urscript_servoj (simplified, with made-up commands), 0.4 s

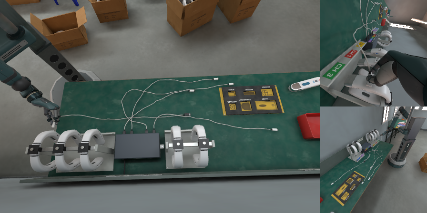R joints -85 50 116 -52 -64, 133 605 175, 59 58 -56, -66 75 7, 2, tips 16 34 124, 16 56 125, 7 45 63. Torso joints 716. Base. Camera -105 1168 989, -22 -25 -94, -67 74 -3
servoj([-1.4891, 0.8798, 2.0172, -0.9062, -1.1253])
rq_move(250)
set_thumb([0.016, 0.034, 0.124])
set_index([0.016, 0.056, 0.125])
set_middle([0.007, 0.045, 0.063])
set_torso([0.716])
set_base([0.000, 0.000, 0.0000])

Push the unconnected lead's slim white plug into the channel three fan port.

servoj([-1.4844, 0.8758, 1.9994, -0.8691, -1.1229])
rq_move(255)
set_thumb([0.017, 0.045, 0.121])
set_index([0.018, 0.045, 0.121])
set_base([0.000, 0.000, -0.0005])
